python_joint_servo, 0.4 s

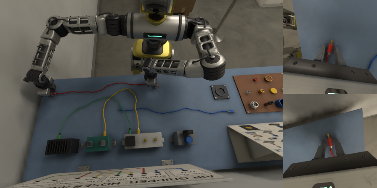R joints 112 86 -123 81 80 -76 79, 374 -616 897, 3 -22 -97, -99 -13 0, 29. L joints 107 5 -113 121 -82 76 15, 266 27 896, 2 22 -98, 100 -9 0, 28. Torso joints 396. Base. Camera 654 -23 1670, -38 -4 -93, -8 100 -1
right.servo_j([1.953, 1.504, -2.146, 1.406, 1.400, -1.331, 1.377])
right.gripper.move(0.029)
left.servo_j([1.861, 0.082, -1.971, 2.105, -1.431, 1.320, 0.260])
left.gripper.move(0.028)
torso.move(0.396)
base.move(0.000, 0.000, 0.000)

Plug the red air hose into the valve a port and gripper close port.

right.servo_j([1.947, 1.504, -2.148, 1.406, 1.401, -1.324, 1.379])
left.servo_j([1.856, 0.083, -1.978, 2.104, -1.440, 1.316, 0.260])
